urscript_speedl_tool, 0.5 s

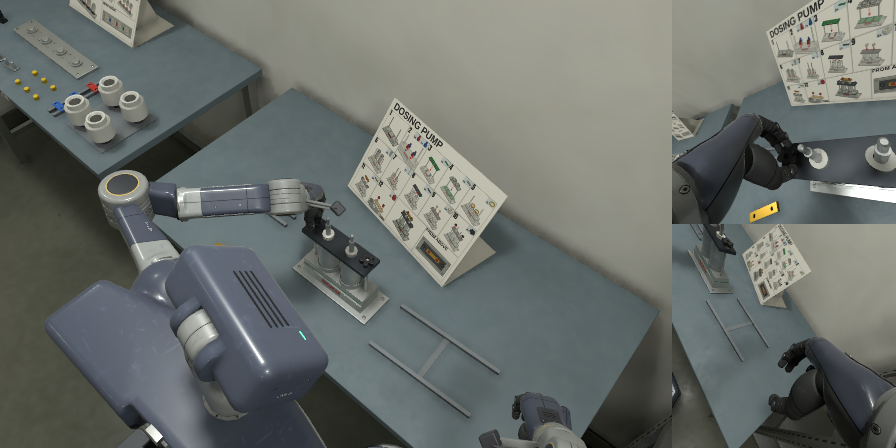R 319 1008 313, 0 100 0, 21 1 98, 43, tips 15 18 124, 23 76 125, 7 76 125, -10 40 66, -21 39 60. L -58 1058 824, 2 100 0, -26 1 -97, 22, tips 16 -28 125, 24 -66 125, 6 -65 125, -10 -43 56, -22 -41 51. Base. Camera 2123, 0 79 61, 100 0 0

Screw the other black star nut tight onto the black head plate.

speedl(in_tool([0.000, 0.000, 0.000, 0.00, 0.00, 0.00]), a=5) # right
rq_move(140) # right
set_thumb([0.000, 0.000, 0.000]) # right
set_index([0.000, 0.000, 0.000]) # right
set_middle([0.000, 0.000, 0.000]) # right
set_ring([0.000, 0.000, 0.000]) # right
set_little([0.000, 0.000, 0.000]) # right
speedl(in_tool([0.000, 0.001, 0.002, -0.01, -0.01, 1.45]), a=5) # left
rq_move(238) # left
set_thumb([-0.003, -0.008, -0.004]) # left
set_index([-0.002, 0.006, -0.002]) # left
set_middle([-0.001, 0.003, -0.001]) # left
set_ring([0.000, 0.000, 0.000]) # left
set_little([0.000, 0.000, 0.000]) # left
set_base([0.000, 0.000, 0.000])
